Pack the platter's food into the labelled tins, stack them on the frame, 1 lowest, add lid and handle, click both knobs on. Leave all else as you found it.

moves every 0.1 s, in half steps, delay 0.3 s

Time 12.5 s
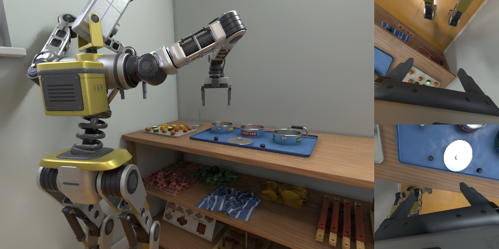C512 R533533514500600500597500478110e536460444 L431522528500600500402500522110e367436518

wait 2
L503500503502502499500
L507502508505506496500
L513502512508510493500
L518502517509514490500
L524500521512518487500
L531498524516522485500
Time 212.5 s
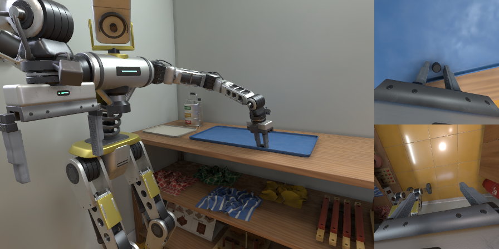C512 R448533333500600500447500415110e381460353 L584581493521597512549500413035e530505540

hold
L500498500
L500486500
L500472500
L500466500
L500468500
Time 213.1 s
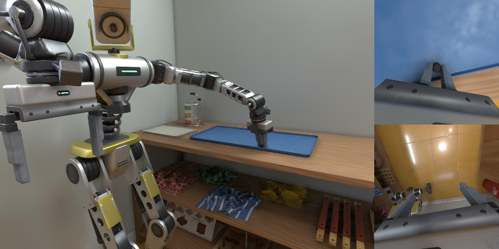C512 R448533333500600500447500415110e381460353 L584580493521597512549500413020e530504541

L500480500
hold
hold
hold
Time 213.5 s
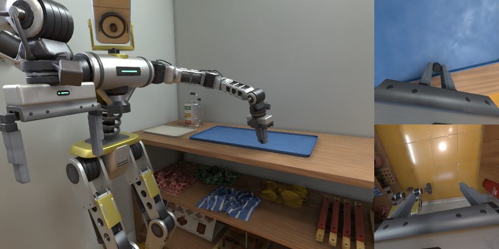C512 R448533333500600500447500415110e381460353 L584574493521597512549500413020e529502542

L488488524500494500500
L474476552500490500500
L465466573498488501500
L460462581499486503500
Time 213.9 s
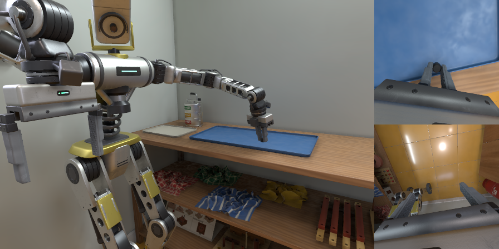C512 R448533333500600500447500415110e381460353 L583572495521597512550500414020e529501544

L456460587499484503500
L454460588499484503500
L454460588499484503500
L456458587499484503500
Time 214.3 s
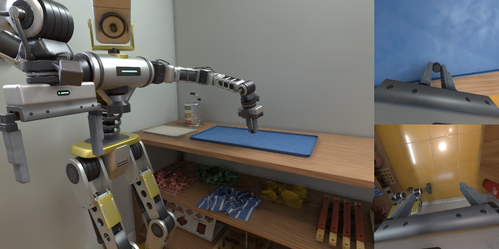C512 R448533333500600500447500415110e381460353 L574564513519597513559499419020e518496560

L457458586501484502500
L456460587501484502500
L456460589500484500500e423488544
L456460589498484501500e421496539
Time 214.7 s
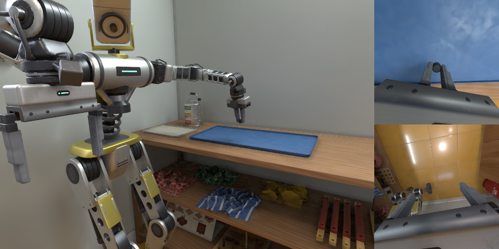C512 R448533333500600500447500415110e381460353 L564555532516598515569500427020e503491573

L456458587499484503500
L456460587501484502500
L456460587503484501500
L454458588501484502500
